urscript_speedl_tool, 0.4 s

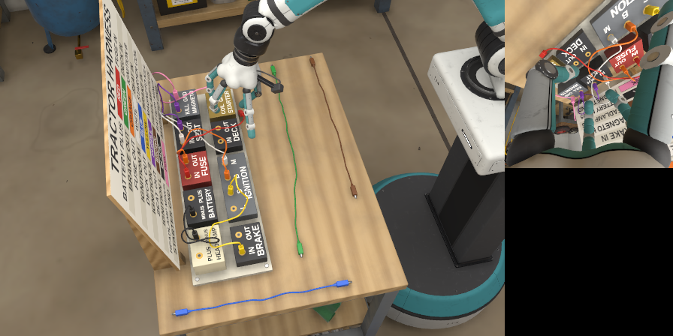R -109 992 847, -34 94 -7, -92 -35 -17, 60, tips 0 -38 147, 113 -37 129, 23 31 146, -22 31 147, -112 -36 130. Base. Camera 1171, -4 84 55, 100 5 0

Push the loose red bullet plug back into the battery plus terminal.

speedl(in_tool([-0.173, -0.079, 0.129, -0.15, 0.00, -0.01]), a=5)
rq_move(158)
set_thumb([0.000, 0.000, 0.000])
set_index([0.000, 0.000, 0.000])
set_middle([0.000, 0.000, 0.000])
set_ring([0.000, 0.000, 0.000])
set_little([0.000, 0.000, 0.000])
set_base([0.000, 0.000, 0.000])
